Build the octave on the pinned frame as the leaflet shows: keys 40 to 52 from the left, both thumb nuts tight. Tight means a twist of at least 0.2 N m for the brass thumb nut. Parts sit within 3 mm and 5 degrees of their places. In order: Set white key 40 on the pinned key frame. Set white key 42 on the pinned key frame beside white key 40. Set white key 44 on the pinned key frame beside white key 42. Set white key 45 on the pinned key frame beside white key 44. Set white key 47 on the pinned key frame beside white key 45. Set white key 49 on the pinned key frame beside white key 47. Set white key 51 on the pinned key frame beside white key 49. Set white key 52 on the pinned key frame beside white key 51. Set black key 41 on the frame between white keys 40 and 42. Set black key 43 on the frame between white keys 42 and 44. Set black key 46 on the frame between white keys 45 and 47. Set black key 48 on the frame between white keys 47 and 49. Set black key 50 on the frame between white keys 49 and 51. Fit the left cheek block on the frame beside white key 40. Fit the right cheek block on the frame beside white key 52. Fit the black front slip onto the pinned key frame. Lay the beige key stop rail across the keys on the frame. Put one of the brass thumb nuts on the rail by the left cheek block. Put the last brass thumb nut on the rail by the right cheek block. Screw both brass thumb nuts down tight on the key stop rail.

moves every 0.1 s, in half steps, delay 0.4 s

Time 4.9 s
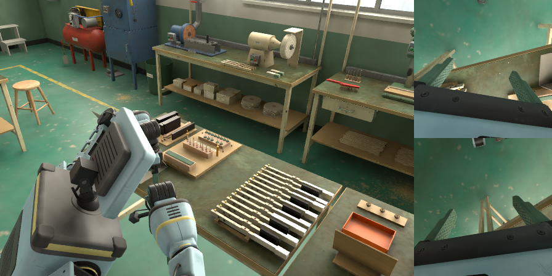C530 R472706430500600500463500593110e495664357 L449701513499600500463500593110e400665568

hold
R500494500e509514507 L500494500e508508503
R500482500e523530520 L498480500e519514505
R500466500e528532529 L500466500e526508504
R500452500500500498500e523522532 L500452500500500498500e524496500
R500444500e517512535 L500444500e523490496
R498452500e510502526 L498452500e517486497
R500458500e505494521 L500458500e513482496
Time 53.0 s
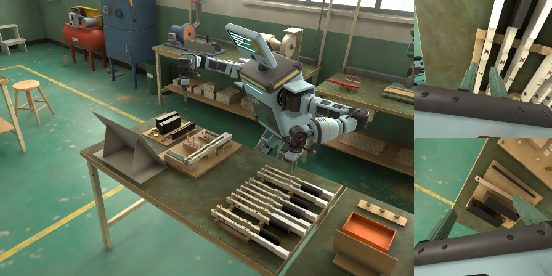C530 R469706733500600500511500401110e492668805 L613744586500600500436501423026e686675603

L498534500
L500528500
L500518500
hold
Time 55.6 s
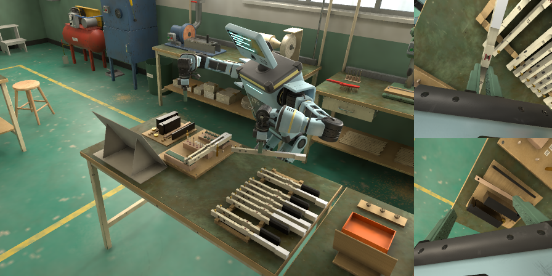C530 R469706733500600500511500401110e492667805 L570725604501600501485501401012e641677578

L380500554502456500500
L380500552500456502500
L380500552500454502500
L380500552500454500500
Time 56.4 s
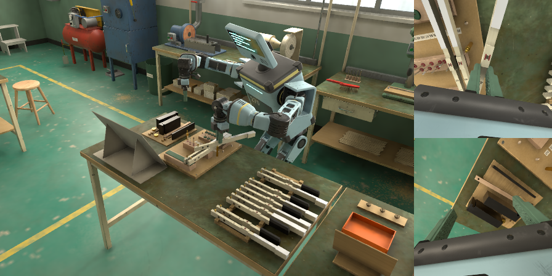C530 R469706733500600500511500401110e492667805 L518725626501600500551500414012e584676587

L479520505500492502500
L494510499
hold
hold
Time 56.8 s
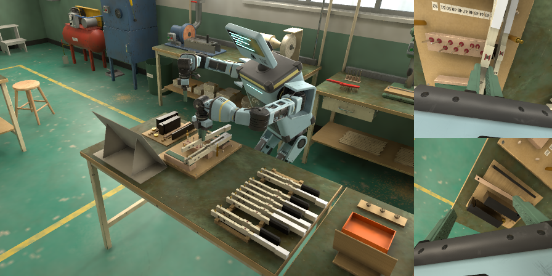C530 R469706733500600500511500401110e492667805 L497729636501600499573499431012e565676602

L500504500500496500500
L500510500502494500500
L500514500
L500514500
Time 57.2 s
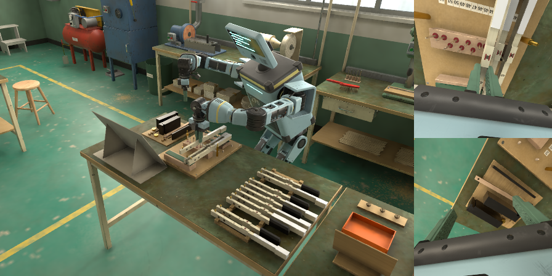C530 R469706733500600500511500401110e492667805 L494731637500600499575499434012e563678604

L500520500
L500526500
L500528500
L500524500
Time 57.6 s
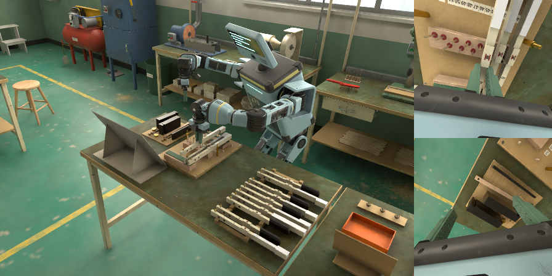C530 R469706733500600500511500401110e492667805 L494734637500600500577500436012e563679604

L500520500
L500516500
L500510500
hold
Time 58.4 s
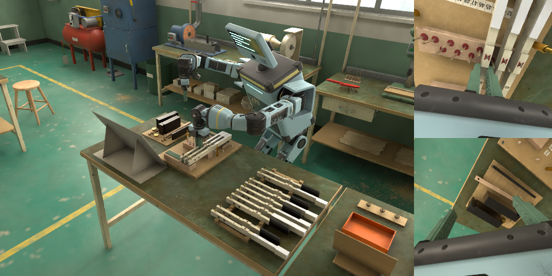C530 R469706733500600500511500401110e492667805 L494742637500600500577500436012e563684604

hold
L500484500
L500460500e496474499
L500446498
L502454498
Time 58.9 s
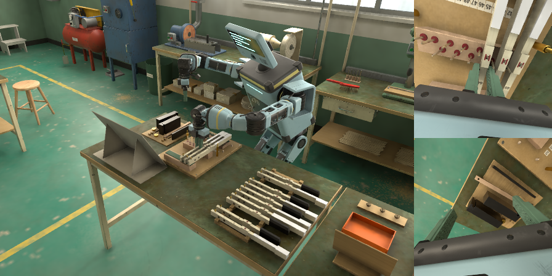C530 R469706733500600500511500401110e492667805 L494742637500600500577500436016e563684604

L514470490500506500500
L533488471498516500500
L559496449500528500500
L584500428500540500500e582498430
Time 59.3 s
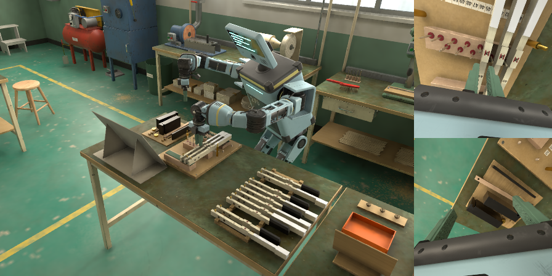C530 R469706733500600500511500401110e492668805 L494737637500600500577500436016e563680604

L598500416500546500510e603496425
L603500413500548498500e610498432
L605500411500550498500e617500441
L605502411500550498500e619500452
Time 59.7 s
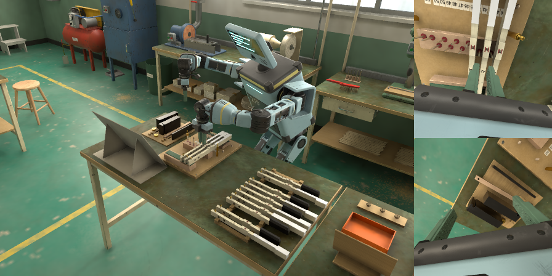C530 R469706733500600500511500401110e492668805 L501731631500600499569499427016e570678597

L603500411500550500500e621500462
L605502411498550498500e624500473
L605500411498548498500e624498483
L603500413500548500500
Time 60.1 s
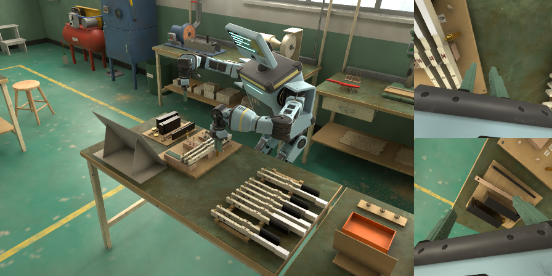C530 R469706733500600500511500401110e492668805 L523731613500600500539500408026e593678583

L605502413500550498500
L605498411500550498500
L605502411500550498500
L605506413500550500500
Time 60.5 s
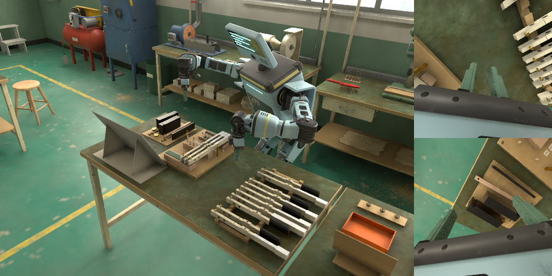C530 R469706733500600500511500401110e492667805 L545731594500600500504500400026e620678577

L598518416500548500500
L591536423498546500500
L572546440498536498500
L544540462500522498500
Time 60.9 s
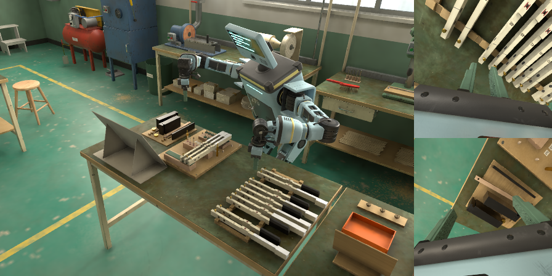C530 R469706733500600500511500401110e492668805 L568732575500600501468501405026e644678579

L519524481500510500500
L507510493
hold
hold
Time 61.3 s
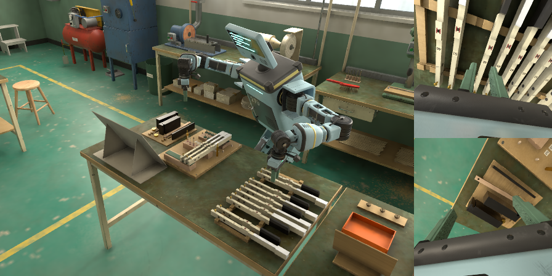C530 R469706733500600500511500401110e492668805 L588738560501600501439501420026e660677584

hold
B502502500
B508508500
B517516500
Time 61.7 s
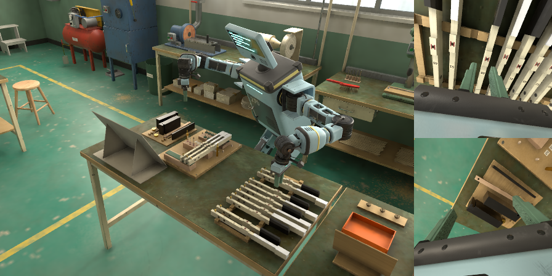C530 R469706733500600500511500401110e492668805 L590741557500600501436501423026e661677584

B525523500
B531528499
B533531499
B532530499
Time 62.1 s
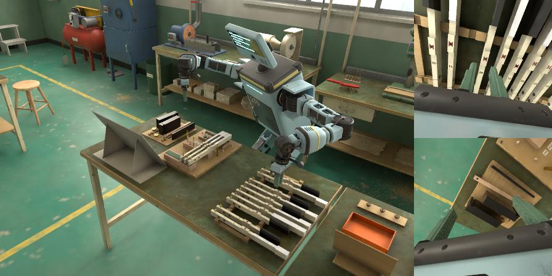C530 R469706732500600500511500401110e492668803 L590741556500600501436501423026e660677583

B528527500
B522521500
B514513500
hold
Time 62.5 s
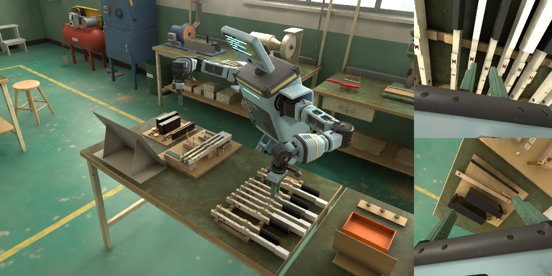C530 R462706713500600500511500401110e486668788 L582741538501600501436501423026e654677567

L501496506
hold
hold
hold
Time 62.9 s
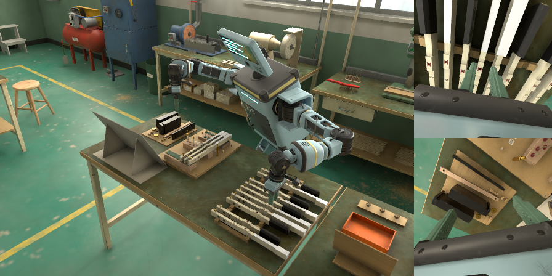C530 R458706702500600500511500401110e481668775 L578742526501600501436501423026e649677554

hold
hold
hold
L500508500
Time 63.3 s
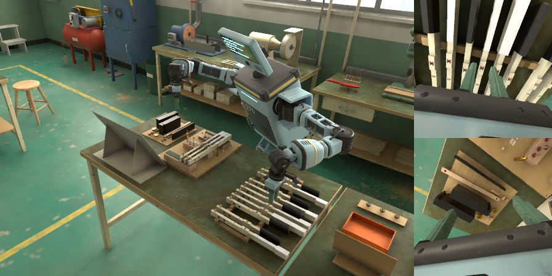C530 R458706703500600500510500401110e481668775 L579741528501600501436501423026e649677554

L500518500
L500528502
L498534502
L498530502
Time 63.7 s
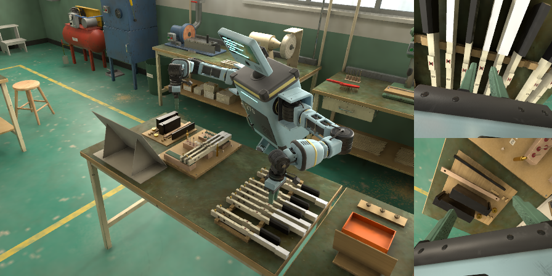C530 R458706703500600500510500401110e481668775 L579741527501600501436501423026e649677554

L500522502
hold
L500502500498502500474
hold
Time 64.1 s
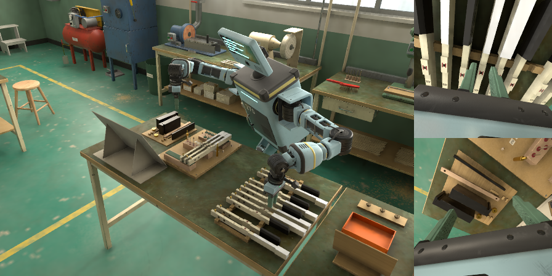C530 R458706703500600500510500401110e481668775 L578747528501600501436501423026e649678554

L500500500500500500500
hold
L500498500
L500484500
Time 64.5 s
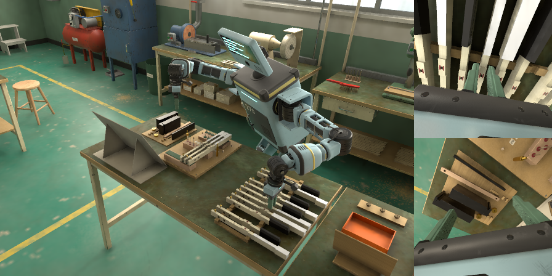C530 R458706703500600500510500401110e481668775 L578749528501600500435501424012e648678554

L500464502
L497434506500498502500
L492410513500496500500
L476400539500486500500
L455408568500476500500
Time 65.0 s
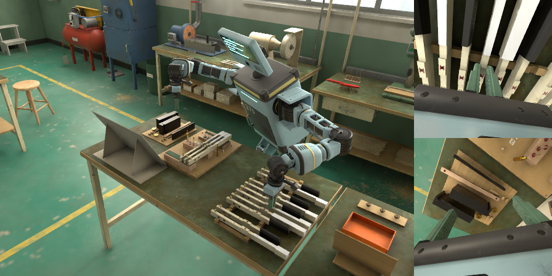C530 R458706703500600500510500401110e481668775 L578749528501600500435501424012e648678554

L439436592502466500500
L429466606502460500500
L423488613502458500500
L423498617502458500500e411502476
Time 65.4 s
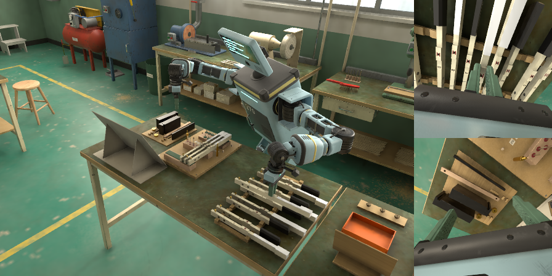C530 R458706703500600500510500401110e481668775 L577734530500600500438500422012e649677554

L423500617502458500500e404498479
L423500615500458500500
L423500615500458500500
L423500615502456502500
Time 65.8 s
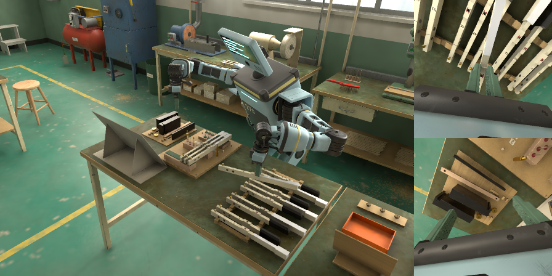C530 R458706703500600500510500401110e481668775 L561722553500600500464500407012e637677550

L423500615502456502500e370498514
L425500616502458500500e368494526
L423500615502458500500e366494540
L423500615502456500500e371496550
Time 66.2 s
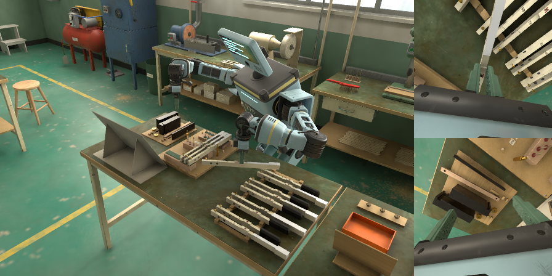C530 R458706703500600500510500401110e481668775 L545722578501600499494499400012e613677546

L425500616500456502500e375492563
L425498616500458502500
L425498616502458502500
L427502614502458500500
